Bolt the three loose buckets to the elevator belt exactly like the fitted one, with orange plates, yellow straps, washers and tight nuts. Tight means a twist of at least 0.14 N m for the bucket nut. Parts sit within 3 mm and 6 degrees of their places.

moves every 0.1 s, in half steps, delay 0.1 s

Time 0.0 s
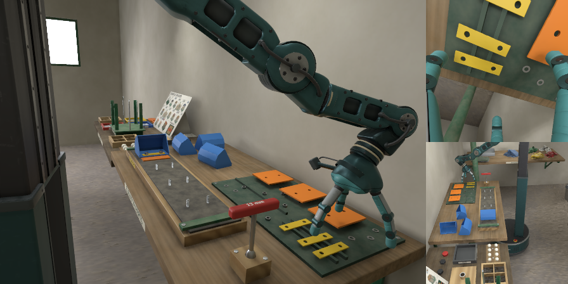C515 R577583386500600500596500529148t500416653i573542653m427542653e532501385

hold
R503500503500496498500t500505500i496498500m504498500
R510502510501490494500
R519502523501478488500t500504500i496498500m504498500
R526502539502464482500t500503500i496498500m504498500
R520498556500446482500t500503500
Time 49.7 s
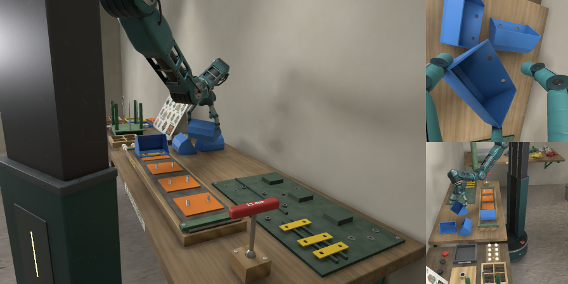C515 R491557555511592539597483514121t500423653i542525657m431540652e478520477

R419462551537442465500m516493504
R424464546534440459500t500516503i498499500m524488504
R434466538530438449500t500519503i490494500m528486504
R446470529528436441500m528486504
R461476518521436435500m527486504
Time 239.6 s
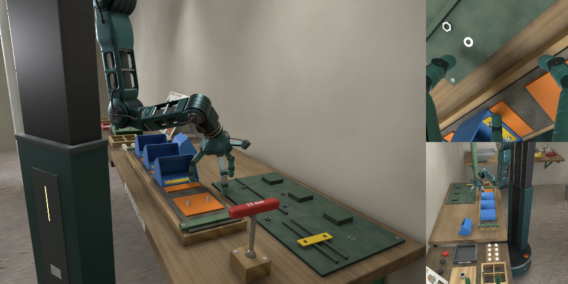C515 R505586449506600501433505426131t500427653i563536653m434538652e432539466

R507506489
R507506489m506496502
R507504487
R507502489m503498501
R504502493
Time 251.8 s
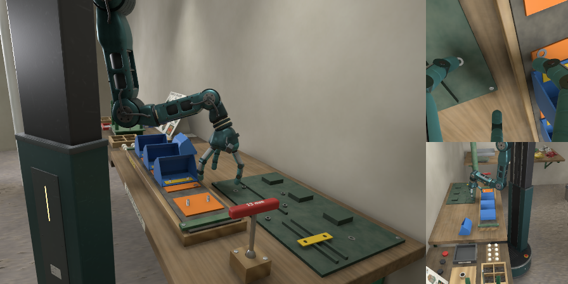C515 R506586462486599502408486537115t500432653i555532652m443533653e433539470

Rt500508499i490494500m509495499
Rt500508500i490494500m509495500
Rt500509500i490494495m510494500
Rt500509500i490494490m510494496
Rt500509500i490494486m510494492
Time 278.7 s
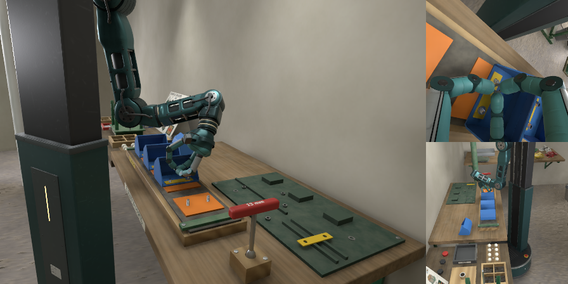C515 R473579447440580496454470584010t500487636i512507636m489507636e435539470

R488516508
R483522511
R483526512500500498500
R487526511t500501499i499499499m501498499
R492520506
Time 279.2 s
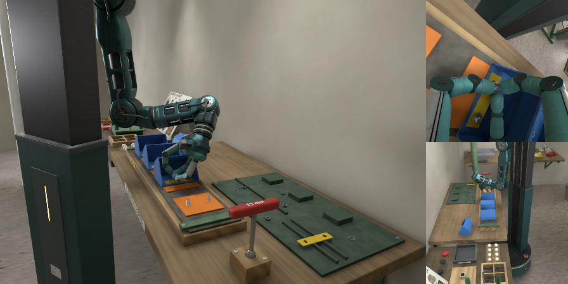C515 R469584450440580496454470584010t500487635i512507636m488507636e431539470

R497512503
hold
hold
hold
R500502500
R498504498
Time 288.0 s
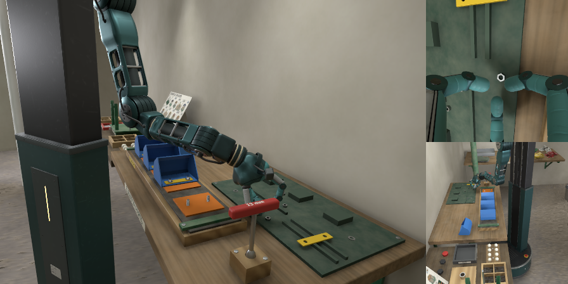C515 R538591416545589497411545507024t500480636i518510637m482510636e443536457

R519514496
R519526496
R515532497500502500500
R508528500
R502518500500500500500
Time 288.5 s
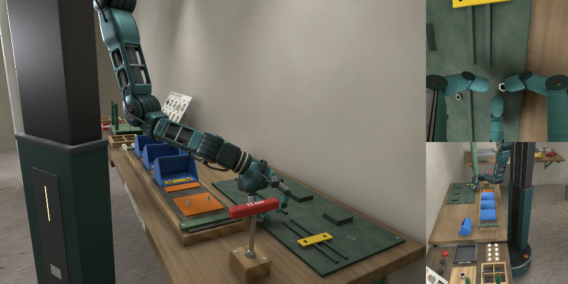C515 R542596415545589496411545507024t500480636i518510637m482510636e447535454

hold
hold
hold
Rt500503501i498499501m502499501
Rt500506501i496498501m504498501
Rt500505500
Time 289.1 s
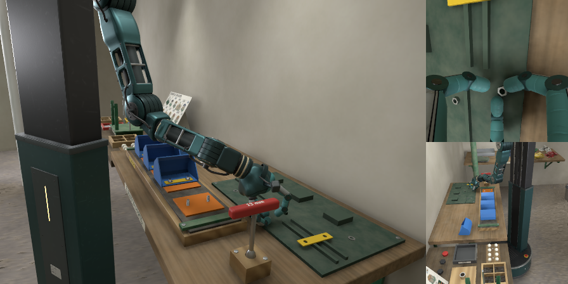C515 R542598415545589496411545507019t500482637i515509636m484509636e448534454

Rt500505499i496498500m504498500
Rt500505499i496497500m504498500
Rt500504500i499500500m501500500
Rt500504500
Rt500504500i500500499m500500499
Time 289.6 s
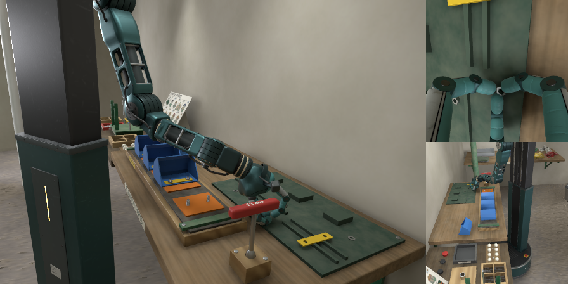C515 R542598415545589496411545507012t500489636i513508637m486508637e448534454

Rt500504500
Rt500504500
Rt500500499i497499499m502499499
Rt500500499i496498498m504498498
hold
Rt500500499
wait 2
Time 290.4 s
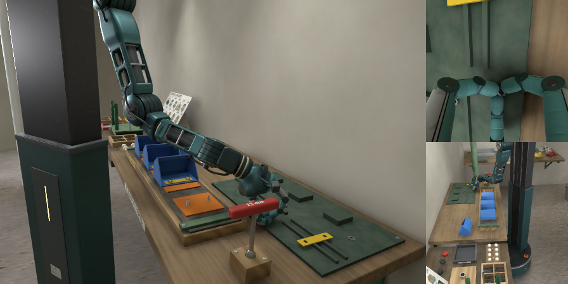C515 R542598415545589496411545507009t500493635i513508637m486508636e449534454

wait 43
R500496502
R500486502498498502500
R502476502484492507500
R503472507471484512500
R504472509452472520500
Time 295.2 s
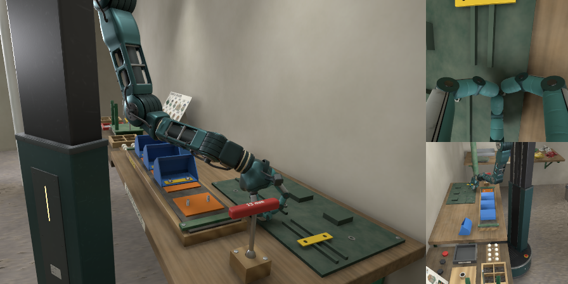C515 R542595415542590491409542500009t500493635i513508637m486508636e448535455

R505476513437462527500
R505480513428454529500
R505484513425450530500
R505486513425448530500
R503486513425446530500
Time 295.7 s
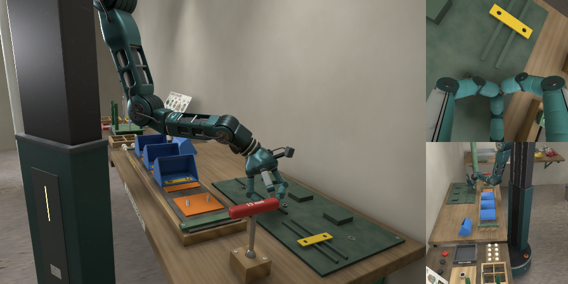C515 R543589418531581450414501448009t500493635i513508637m486508636e449535460

R502488511427446531500
R502490511429444531500
R502494511431442531500
R502494511433442532500
R502492509433440532500
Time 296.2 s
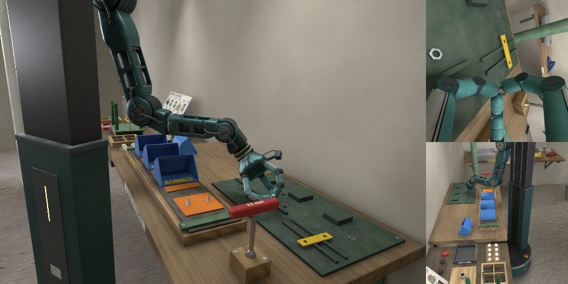C515 R544585420547548426458439433009t500493635i513508637m486508636e446536465

R503492507435438534500
R501494506435440534500
R503494507435440534500
R503494507436440539500
R503492505438440539500
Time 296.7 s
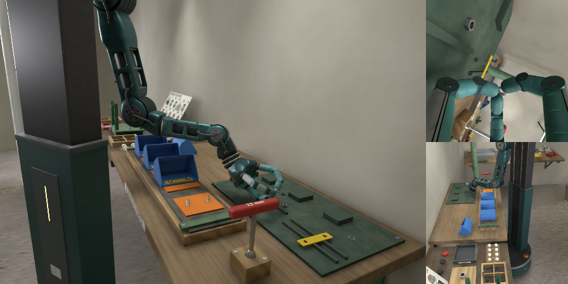C515 R546583422576525440513404477009t500493635i513508637m486508636e441538467

R503494505438440539500
R503496507437440541500
R505494507437440543500
R505494507436442545500
R506494508436444545500
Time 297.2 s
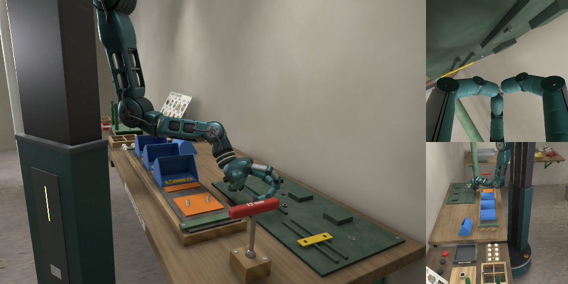C515 R547581425591533473542423548009t500493635i513508637m486508636e439538466

R506496508436446545500
R506500508436446547500
R506500510434448548500
R508500510434452548500
R508504512432454548500
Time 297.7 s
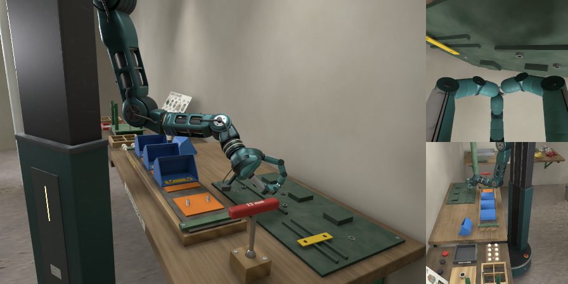C515 R548581427579561488525487596009t500493635i513508637m486508636e443537466

R508508512432456548500
R508512512429458549500
R507518514427460549500
R507524514428464545500
R506532512434470538500
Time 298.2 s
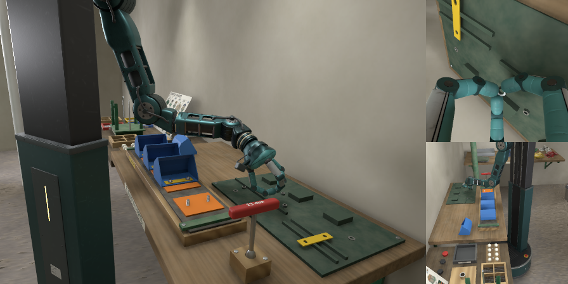C515 R550585430553578467477551583009t500493635i513508637m486508636e450535468

R504540509445478533500
R503538507465486519500
R502532502486494507500
R500524500496498501500
R498514500
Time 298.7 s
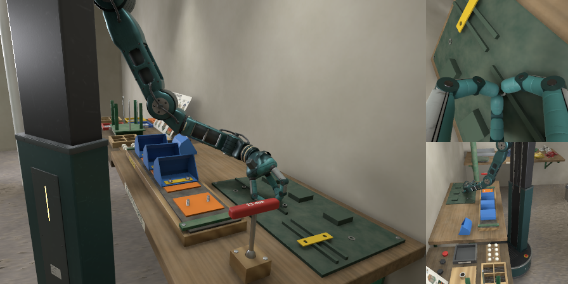C515 R550595431543573447454568557009t500493635i513508637m486508636e459532471

Rt500497501i498499498m502499498
Rt500492501i501500499m500500499
Rt500489502i503502500m498501500
Rt500491501
hold
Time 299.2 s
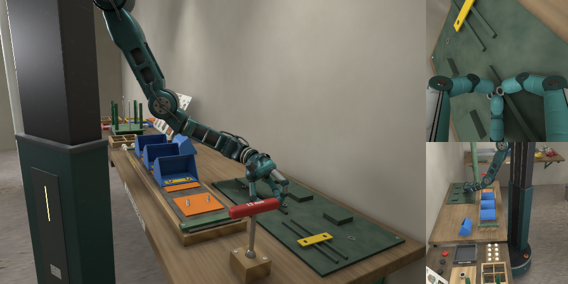C515 R550596431544573447454569556017t500484636i515509636m485509636e461531471

hold
hold
hold
R502500498
R505500497t500503500i497499500m502499500
Rt500506500i496497500m504498500
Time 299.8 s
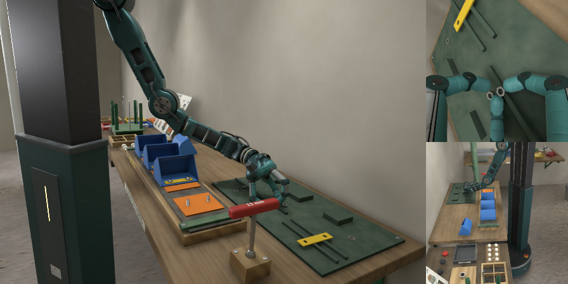C515 R551596431544573447454569556020t500482636i516509637m484509636e461531471

hold
R500500500t500504500i495497500m504498500
Rt500504500i500500499m500500499
Rt500504500i500500499m500500499
Rt500504500
